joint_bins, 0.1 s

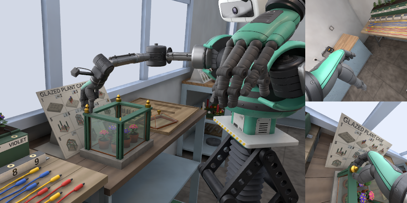R joints 88 35 -90 84 53 -101 109, 571 -228 210, 0 1 -100, 44 -90 -1, 15, tips 12 31 124, 24 63 125, 6 59 124, -10 42 56, -22 41 52. L joints 67 122 -35 120 99 -80 32, 298 484 451, 0 1 -100, -91 -42 0, 96, tips 15 12 123, 21 -106 124, 4 -106 125, -13 -107 122, -28 -104 102. Torso joints 368. Base. Camera 528 887 550, -19 -95 -26, -98 18 5

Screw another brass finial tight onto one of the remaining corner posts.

131 119 124 112 138 121 144 0 129 127 128 128 128 128 128 128 128 128 128 128 128 129 127 128 128 129 128 128 127 128 255 128 128 128 128 128 128 128 128 128 128 128 128 128 128 128 127 128 128 128
